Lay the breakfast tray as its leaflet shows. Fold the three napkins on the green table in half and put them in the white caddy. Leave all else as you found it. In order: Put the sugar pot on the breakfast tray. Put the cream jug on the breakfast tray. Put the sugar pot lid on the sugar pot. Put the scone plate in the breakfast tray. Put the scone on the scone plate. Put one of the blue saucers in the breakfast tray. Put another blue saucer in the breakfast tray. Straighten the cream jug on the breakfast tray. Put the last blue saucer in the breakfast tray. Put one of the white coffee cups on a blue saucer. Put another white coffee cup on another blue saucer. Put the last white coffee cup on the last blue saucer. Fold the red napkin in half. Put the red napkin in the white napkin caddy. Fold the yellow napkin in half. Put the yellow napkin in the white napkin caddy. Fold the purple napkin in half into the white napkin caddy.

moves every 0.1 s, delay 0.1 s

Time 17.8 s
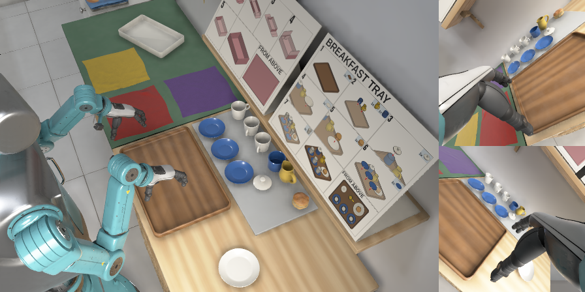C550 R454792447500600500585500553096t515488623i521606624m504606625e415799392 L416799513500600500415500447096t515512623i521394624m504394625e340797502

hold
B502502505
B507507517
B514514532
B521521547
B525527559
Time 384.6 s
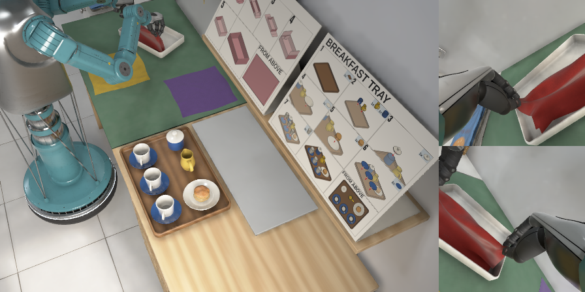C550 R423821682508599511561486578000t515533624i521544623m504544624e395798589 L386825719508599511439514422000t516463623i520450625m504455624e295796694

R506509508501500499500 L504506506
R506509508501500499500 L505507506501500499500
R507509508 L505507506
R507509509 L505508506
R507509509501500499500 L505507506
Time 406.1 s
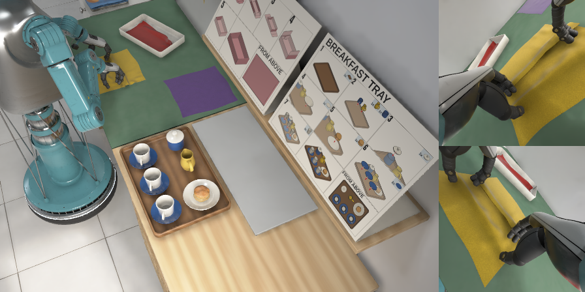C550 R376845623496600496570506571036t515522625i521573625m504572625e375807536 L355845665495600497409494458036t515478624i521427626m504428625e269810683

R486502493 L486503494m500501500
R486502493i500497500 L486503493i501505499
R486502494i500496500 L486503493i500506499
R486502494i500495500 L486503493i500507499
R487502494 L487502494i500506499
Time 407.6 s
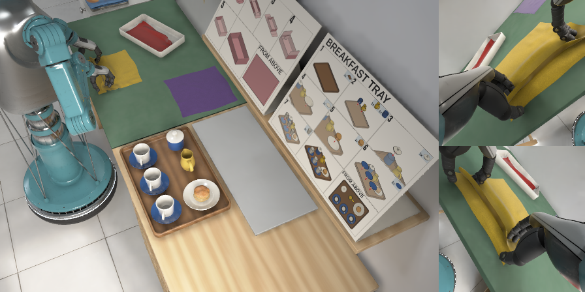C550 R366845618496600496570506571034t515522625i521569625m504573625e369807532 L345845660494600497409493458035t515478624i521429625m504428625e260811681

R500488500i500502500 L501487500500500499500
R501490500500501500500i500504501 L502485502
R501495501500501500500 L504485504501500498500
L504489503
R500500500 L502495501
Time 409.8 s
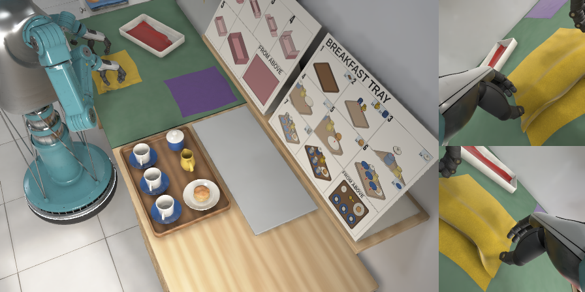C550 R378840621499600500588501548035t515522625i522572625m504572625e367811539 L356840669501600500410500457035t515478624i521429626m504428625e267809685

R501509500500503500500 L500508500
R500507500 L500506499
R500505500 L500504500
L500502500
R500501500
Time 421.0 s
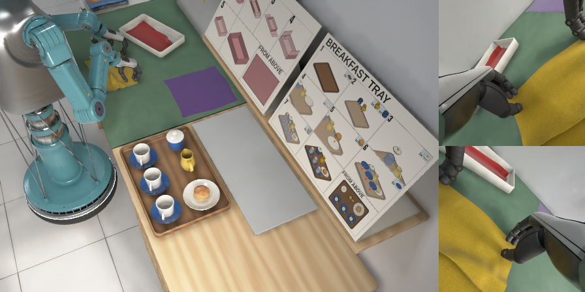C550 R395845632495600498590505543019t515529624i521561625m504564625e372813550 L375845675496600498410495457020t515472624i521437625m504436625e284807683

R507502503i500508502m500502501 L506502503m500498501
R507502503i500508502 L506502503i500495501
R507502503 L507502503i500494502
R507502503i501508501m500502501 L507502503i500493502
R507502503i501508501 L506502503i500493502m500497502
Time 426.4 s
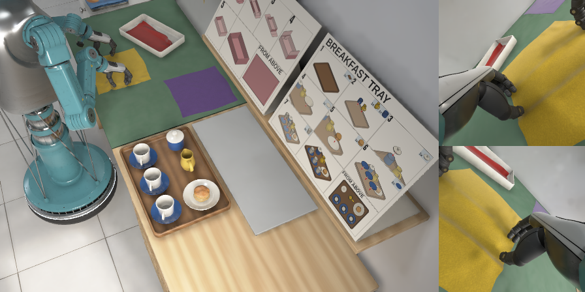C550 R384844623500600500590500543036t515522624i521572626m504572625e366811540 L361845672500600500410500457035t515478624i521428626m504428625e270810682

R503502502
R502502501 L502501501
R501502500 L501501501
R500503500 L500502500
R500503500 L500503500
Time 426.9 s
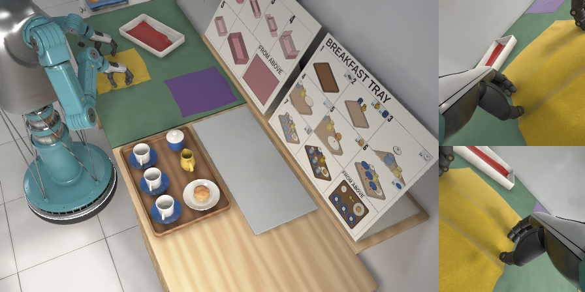C550 R385845624500600500590500543036t515522624i521572626m504572625e366811541 L362845672500600500410500457035t515478624i521428626m504428625e271810682

L500503500
L500503500
Rm501500500
hold
Lt501499500
hold
Rt500503500i500496500m500497500 Lt501497500i500503500m500502500
R499503499t500505500i500494500m500495500 L498503499t500495500i500505500m500505500
R498502499i500494500 L497502499
R497502498t500506500m500496500 L496502498t500495500i500506500m500505500
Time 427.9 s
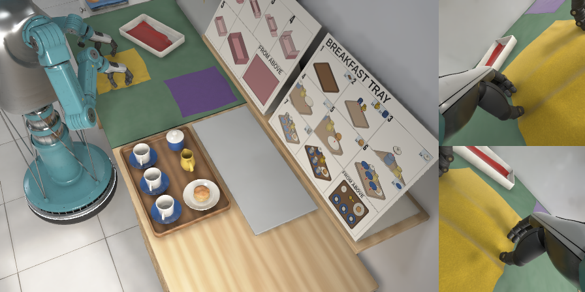C550 R385845624500600500590500543034t515522625i521571626m505570625e366811541 L362845672500600500410500457034t515478624i521429626m504430625e270810682

R497502498t500503499i500496499m500499500 L496503498t500499500i500503499m501500500
R497502498t501509498i500492498m500497499 Lt501493499i500506499m500502500
R498502499t501514496i500489497m500495498 L497503499t501487497i500511497m500504499
Rt501515496i500490497 Lt502485496i499512497m500506498
Rt501511497 Lt501487496
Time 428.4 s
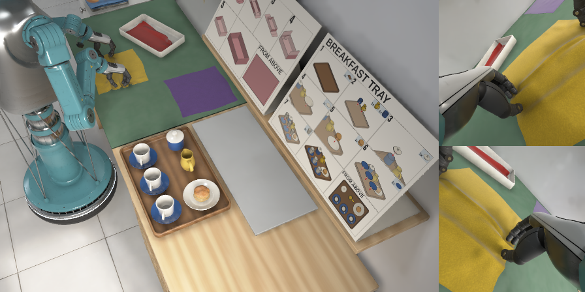C550 R384846623500600500590500543021t515528624i521563625m505566625e365811540 L361845672500600500410501457024t515472624i521433625m504434625e269810682

Rt500504499m500498500 Lt500495499i500503500
Rt500498501i500501501m500499501 Lt499502501i500499501m500501501
Rt499495502i500502502m500500501 Lt499506502i500498501m500500501
Rt499494503i500503502
Lt500504502i500498501
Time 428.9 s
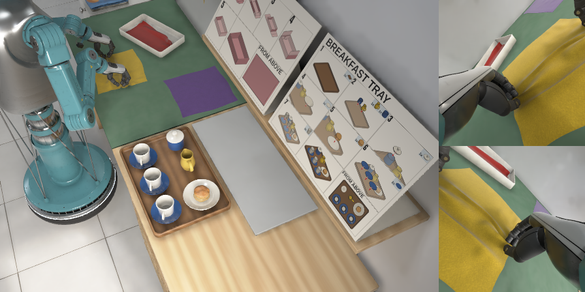C550 R384846623501600500590500543007t516537622i521557624m505561624e365811540 L360846672500600500410500457007t515463622i520442624m504439624e269810682

Rt500497501 Lt500508502i501491502m500495501
Rm500500501 Li501489502m500494502
Rt500497501 Lt500508502i501489502
Lt500507501i501491501m499496501
Li501493501m499496501
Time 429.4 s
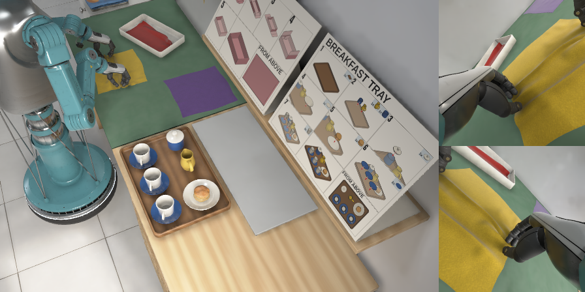C550 R384846623501600500590500543010t515534623i521558624m505561625e365811540 L360846671500600500410500457019t515470624i521435625m504435625e269810682

Rt500498501i500501501 Lt500505501i500494501
Lt500505501
Li500497501
Rt500501500i500498500m500498500
R500502500t500506498i500495498m500497499 Li500498501
Rt501511496i500492497m500495498 Li500499501m501499501
Rt501513496i500491497m500495498 L500502500t500502500
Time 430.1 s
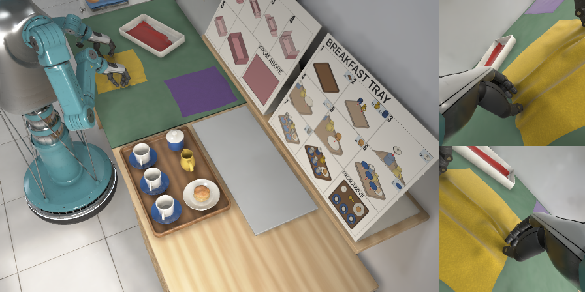C550 R384846623500600500590500543006t515536623i521555624m505559625e365811540 L361845671500600500410500457025t515473625i521432626m504433625e269810682

R500502500 Li500499501m501500501
hold
Rt501509497i499494498m500498500 Lt500498500i500500501
Lm500501500
R500502500i499493498 Li500500499
Rt501510497m500498500 Lt500498500
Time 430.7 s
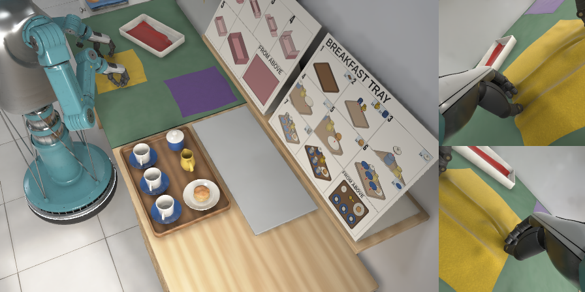C550 R384846623501600500590499543000t515540622i521553624m505554623e365811540 L361845671501600500410501457024t515473625i521434627m505434626e269810682

Lt500499500
Ri500493497
Rt502511496i500492497m500498499 Li500501500m499501499
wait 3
R500502500 L499503500i500502500
hold
hold
Lt500499499
Li500503499
hold
hold
Li499503499
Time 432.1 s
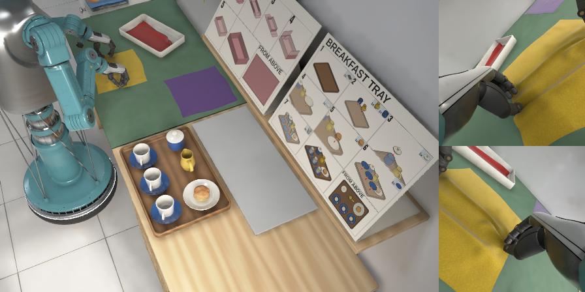C550 R384846623501600500590499543000t516540623i521553624m505553623e365811540 L361846671501600500410501457021t515471624i521435625m504435625e269810682

hold
L499503500t500501501
hold
L499503500m501500501
hold
Li501499501
Li501498501
Lt499502500
L500503499
L500502499
Lt499502501i500498500m500499500
Lt499502501
Li500498500
L500503500t500501500
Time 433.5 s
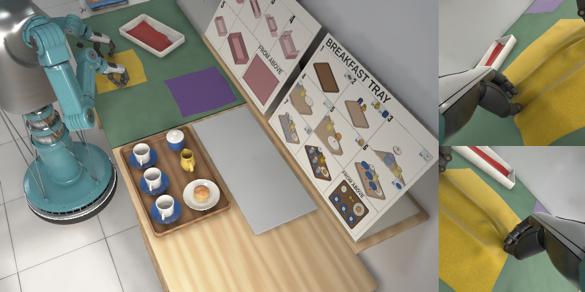C550 R384846623501600500590499543000t516540623i521553624m505553623e365811540 L361845671500600500410500457022t515471625i521435625m504434625e269811682

hold
L499502500
Li500501500
hold
hold
L500503500t501502500
hold
hold
L499502500
Lt501501501
hold
L500503500i499501501m499500501
L500503500m499500500
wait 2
Lt501500500i500499500m501500500
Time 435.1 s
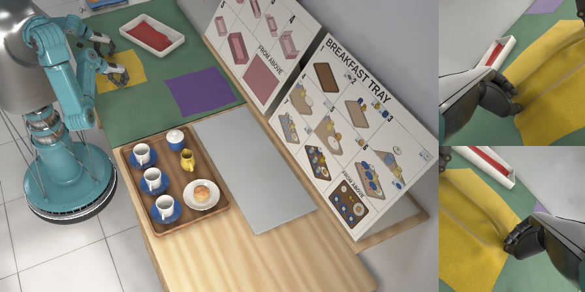C550 R384846623501600500590499543000t516540623i521553624m505553623e365811540 L361845671500600500410500457022t515473625i521436626m503435625e269810682

L499503500
Li501499499
Lt501500500
Li501499500
Lt501500500
hold
hold
L500502500i499500500
Lm499500500
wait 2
L500498500t501504499i500495500m500496500
L500497501t501507499i500492500m500494500
L503497502t500506500
L505498503t499503500i500498500
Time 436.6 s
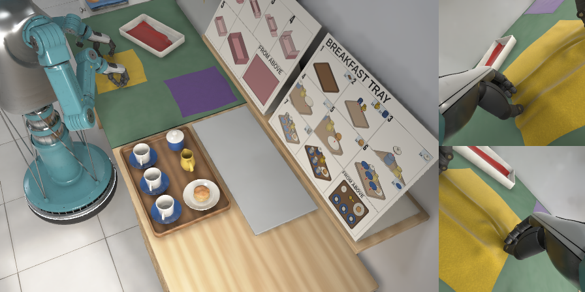C550 R384846623501600500590499543000t516540623i521553624m505553623e365811540 L361845671500600500410500457031t516476624i521429625m504430625e270810682

L504499502
Lt500499500m501500500
hold
hold
L500497500t500499500i500501500m500501500
L501493501t500493499i500505499m500503499
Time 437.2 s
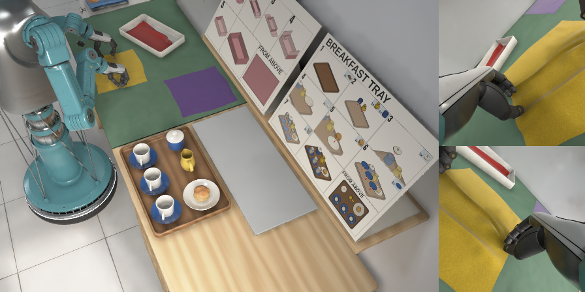C550 R384846623501600500590499543000t516540623i521553624m505553623e365811540 L362844672500600500410500457033t515477624i521429625m504429625e271810682

L506494503t501487497i500509498m500505499
L510498505t501485497i500510498m500505499
L508504504t500504501i500497501m500499501
L504504502
hold
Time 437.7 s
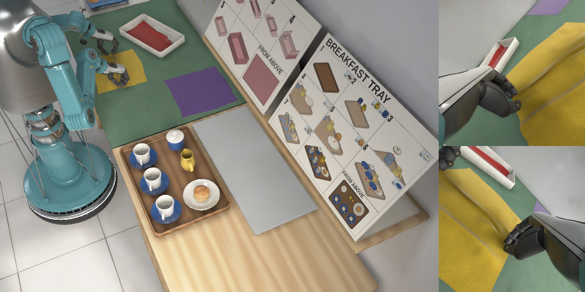C550 R384846623501600500590499543000t516540623i521553624m505553623e365811540 L365843674500600500410500457019t516468623i521435624m504433625e273810683

L500501500
R500500500 L500500500
Li501499500
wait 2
Lt500501500
Li499501500
L500501500
L500502500
L500502500
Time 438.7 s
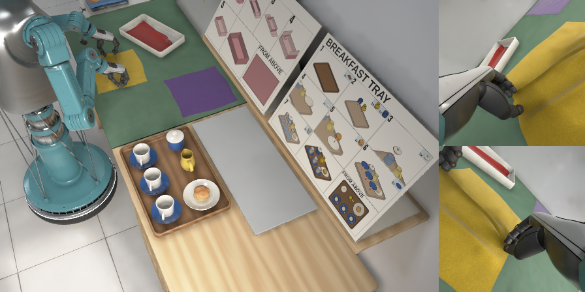C550 R384846623500600500590500543000t515540623i521553624m505553623e365811540 L365843674500600500410500457030t515476624i521431625m504431625e273810683

hold
L500502500
Li501500500
hold
hold
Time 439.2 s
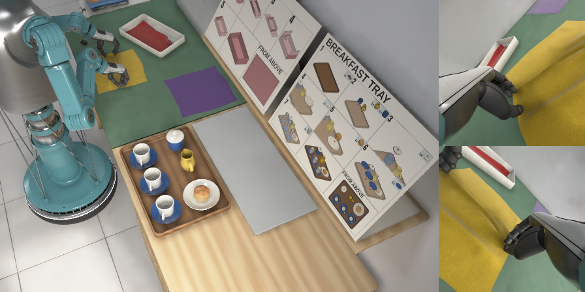C550 R384846623500600500590500543000t515540623i521553624m505553623e365811540 L365844674500600500410500457030t515476624i521431625m504431625e273810683

hold
L500501499
L501503498i499500500
L502505496
L501504497
L500503499
hold
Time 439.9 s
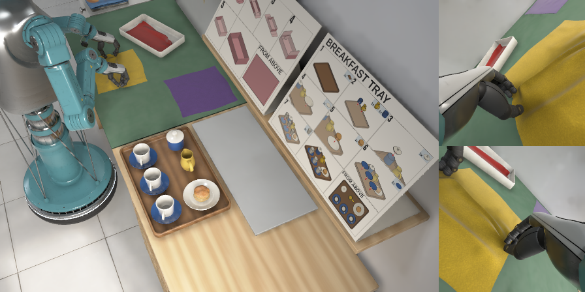C550 R384846623500600500590500543000t515540623i521553624m505553623e365811540 L365845673500600500410500457030t515476624i521431625m504431625e274810682

Li501500500
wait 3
Lt500497500i500503500m500504500
L498502499t500496500i500504500m500505500
Lm500505500
L497503499t500497500i500505500m500506500
L496503499t500497500i500505500m500506500
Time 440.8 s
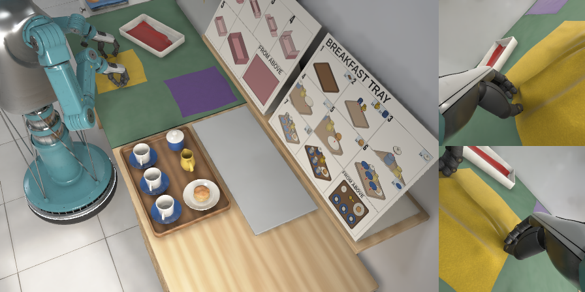C550 R384846623500600500590500543000t515540623i521553624m505553623e365811540 L365845673501600500410501457024t515472624i521433625m504435626e273810682

L496503498i500503500m500506500
L496503498t500497500i500501499m500506499
Lt499497500m500506499
Lt499497500m500505499
Lt500497500i500501500m500505500
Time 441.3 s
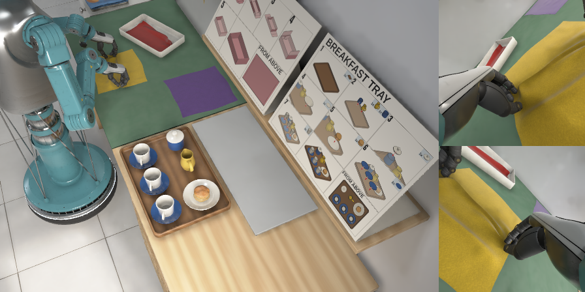C550 R384846623500600500590500543000t515540623i521553624m505553623e365811540 L364845672501600500410501457016t515468624i521432626m504444625e272811681

Lt500497500m500504500
Lt500497500i500501500m500504500
Lt500497500m500505500
Lt500497500m500505500
Lt500496500
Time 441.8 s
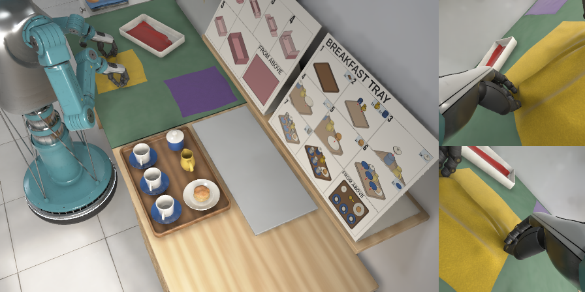C550 R384846623500600500590500543000t515540623i521553624m505553623e365811540 L364845672501600500410501457008t515464624i521431626m504450625e272811681

hold
Lt500496500
Lt500496500
Lt500496500
Lt500495500
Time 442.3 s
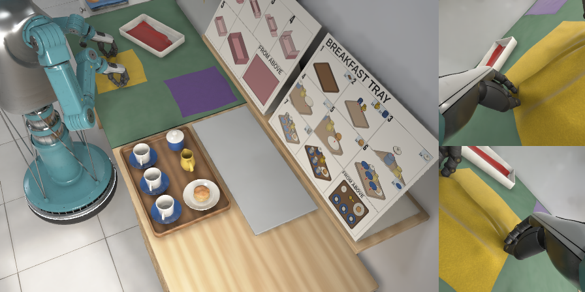C550 R384846623500600500590500543000t515540623i521553624m505553623e365811540 L364845672501600500410501457003t515460624i521431626m504453626e272811681

Lt500494500
hold
Lt500497498i500503499m500502499
L500500500500500500500t500490496i499509498m500504498
L500496500t501484494i499513497m500505497
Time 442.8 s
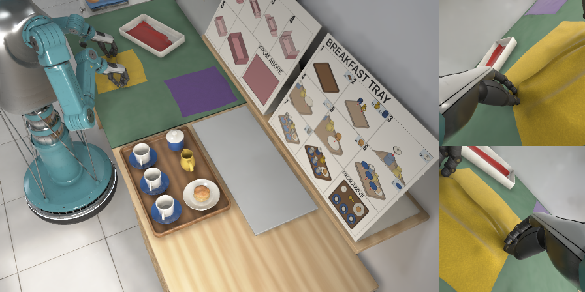C550 R384846623500600500590500543000t515540623i521553624m505553623e365811540 L364845672501600500410501457000t516456625i522431626m504453626e272811681

L499492500500500501500t501484495i499511498m501506497
L499488501t500489496
L500487501
L500490500t500490496i500508498
hold
